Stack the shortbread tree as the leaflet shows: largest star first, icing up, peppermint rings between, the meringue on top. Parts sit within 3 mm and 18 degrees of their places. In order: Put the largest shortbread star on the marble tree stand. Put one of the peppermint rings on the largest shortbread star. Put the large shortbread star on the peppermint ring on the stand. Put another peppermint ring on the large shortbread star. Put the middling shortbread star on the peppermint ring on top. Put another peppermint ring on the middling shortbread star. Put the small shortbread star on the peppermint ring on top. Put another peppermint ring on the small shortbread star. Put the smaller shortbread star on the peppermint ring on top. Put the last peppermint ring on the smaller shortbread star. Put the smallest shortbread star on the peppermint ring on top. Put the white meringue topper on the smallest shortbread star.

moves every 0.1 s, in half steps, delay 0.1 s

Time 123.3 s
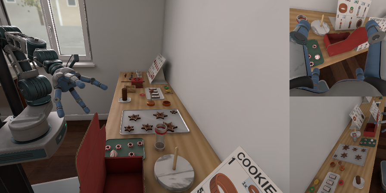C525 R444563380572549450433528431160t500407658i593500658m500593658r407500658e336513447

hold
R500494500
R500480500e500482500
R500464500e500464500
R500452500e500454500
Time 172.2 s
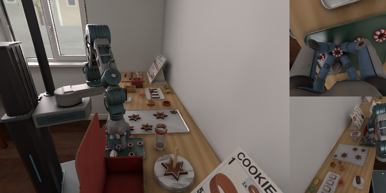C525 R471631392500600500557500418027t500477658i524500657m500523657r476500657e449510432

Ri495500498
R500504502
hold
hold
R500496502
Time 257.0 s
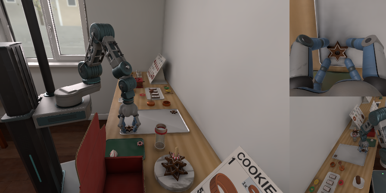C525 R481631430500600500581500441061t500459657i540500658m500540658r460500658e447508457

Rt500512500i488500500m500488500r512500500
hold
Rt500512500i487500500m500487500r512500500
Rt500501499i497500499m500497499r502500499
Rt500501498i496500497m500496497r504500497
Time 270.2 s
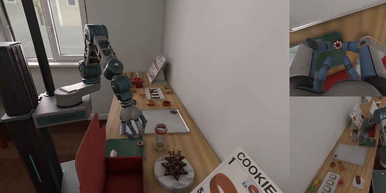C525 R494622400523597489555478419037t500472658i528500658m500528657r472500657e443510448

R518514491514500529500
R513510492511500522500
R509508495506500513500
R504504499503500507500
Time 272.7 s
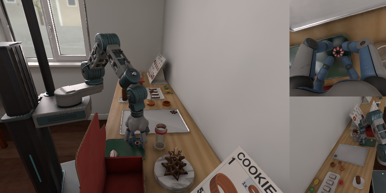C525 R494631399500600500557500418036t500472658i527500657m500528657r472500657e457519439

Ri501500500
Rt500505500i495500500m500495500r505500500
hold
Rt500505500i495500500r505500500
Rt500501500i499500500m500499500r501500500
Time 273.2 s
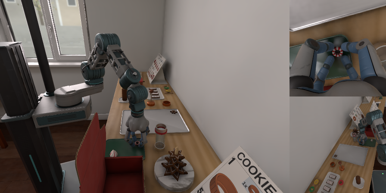C525 R494631399500600500557500418030t500476658i524500657m500525657r475500657e457519439

Rt500504499i494500498m500494498r505500498
Rr505500498
R500504500r505500498
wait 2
R500496500
R500486498
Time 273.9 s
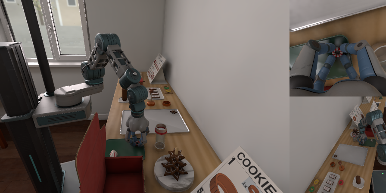C525 R494631399500600500557500418024t500479657i521500657m500522657r478500657e457519439

R501466494
R502446488
R506428477
R510416465
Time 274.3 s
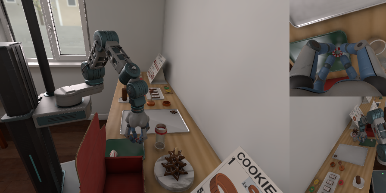C525 R494623397500600500557500418024t500478657i521500657m500522657r478500657e455516441

R516416448
R523424433
R535440421
R546452414
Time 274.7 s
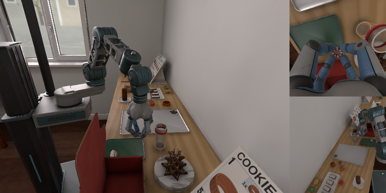C525 R498606386500600500557500418024t500478657i521500657m500522657r478500657e455512438

R560462416e545538432
R573468421
R584472432
R590476442
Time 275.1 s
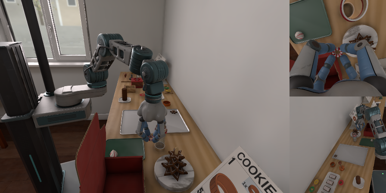C525 R511598369500600500557500418024t500479657i521500657m500522657r478500657e464518425

R590480454
R584486467
R564494478
R542498489
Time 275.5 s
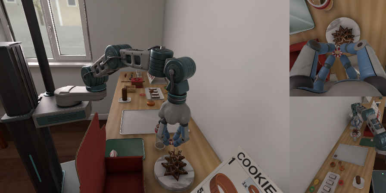C525 R529593360499600501557501418024t500479657i521500657m500522657r478500657e475528410

R521500495
hold
hold
hold
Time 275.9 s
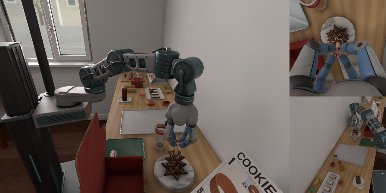C525 R533593359500600500557500418024t500478657i521500657m500522657r478500657e478532406

R500506500
R502512500
R502520502
R500526502
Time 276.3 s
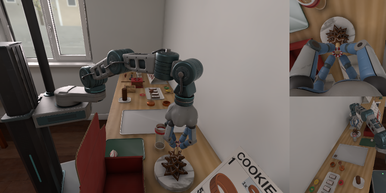C525 R533595359500600500557500418024t500479657i521500657m500522657r478500657e478532406

R500528502
R500528500
R500528500
R500528500
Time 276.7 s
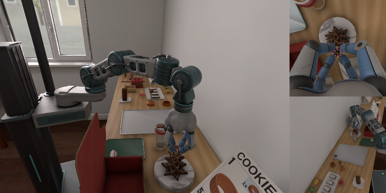C525 R533601359500600500557500418024t500478657i521500657m500522657r478500657e479533407

R500520500
R500510500
R500504500
hold
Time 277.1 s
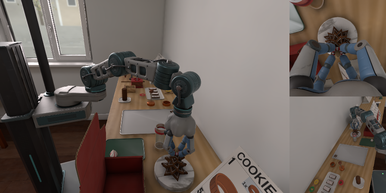C525 R533605359500600500557500418024t500479657i521500657m500522657r478500657e479535407

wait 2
Rt500502499i498500499m500498499r502500499
Rt500501500i501500500m500501500r501500500
Rt500498500i502500500m500502500r498500500
Rt500496500i504500500m500504500r496500500
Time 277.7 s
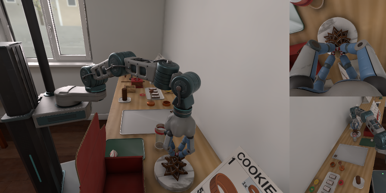C525 R533605359500600500557500418025t500478658i522500657m500523657r477500657e479535407

Rt500496500m500503500
Rt500497500i503500500m500502500r498500500
hold
Rm500501500
Ri501500500
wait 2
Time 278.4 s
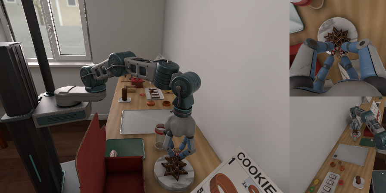C525 R533605359500600500557500418034t500474657i526500657m500527657r474500657e479535407

R500488500
R500474500
R500456500
R500446500
R500452500
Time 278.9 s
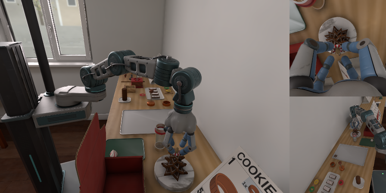C525 R533600359500600500557500418034t500474657i527500657m500527657r474500657e479533407

R500464500
R500482500e497488493
R500494500
hold
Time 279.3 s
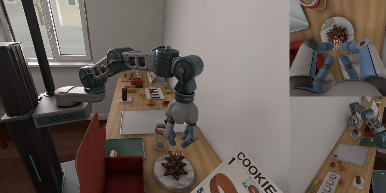C525 R533592359500600500557500418034t500474657i527500657m500527657r474500657e478530406

hold
hold
Rt500496501i505500502m500503501r494500502
Rt500480505i525500506m500519505r474500506
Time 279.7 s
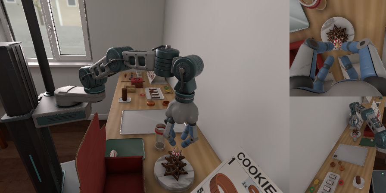C525 R533592359500600500557500418034t500474657i527500657m500527657r474500657e478530405

Rt500459506i555500503m500543506r445500503
Rt500446500i576500489m500553501r424500489
Rt500454494i565500482m500549495r435500482
Rt500474494i540500482m500530494r459500482
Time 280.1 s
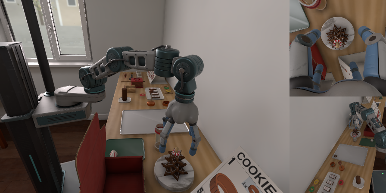C525 R533592359500600500557500418129t500424662i589500659m500572663r411500658e478530405

Ri518500489r481500488
Ri513500490r488500491
Rr491500493
R499498506498500500500t500512500i507500494m500489500
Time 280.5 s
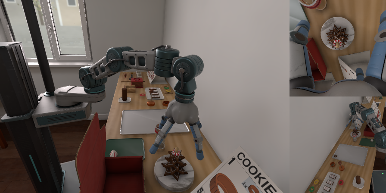C525 R533592359500600500557500418160t500407658i619500642m500593658r380500642e478530405

R502498514496500497500i503500497
R503494533495498493500t500510499m500490499
R502490553494496487500t500510499m500491499
R501486569491496482500t500511500m500490500
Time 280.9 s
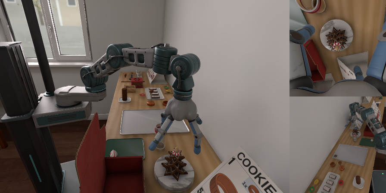C525 R534591363504600498558496419142t500420658i624500638m500581658r376500638e477527410

R503486580491496480500t500512500m500489500
R503488583491496478500t500512500m500489500
R503488583491494478500t500512500m500489500
R503490585491494478500t500512500m500489500
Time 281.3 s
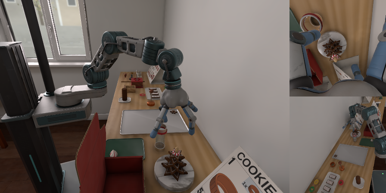C525 R535589380519598491559482421113t500436657i624500638m500568658r376500638e469516429

R505494584493494479500t500512500m500489500
R505498584496494477500t500512500m500489500
R505500584496494477500t500512493m500488500
R503500585497494479500t500512483m500488498
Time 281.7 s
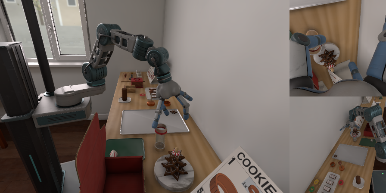C525 R537588397536593488558468425085t500451657i624500638m500555658r376500638e459508445

R503500583499494482500t500512475m500488489
R505502582501494484500t500512478m500488480
R505504582502494488500t500504489m500487473
R505510582505494493500t500503495m500489479
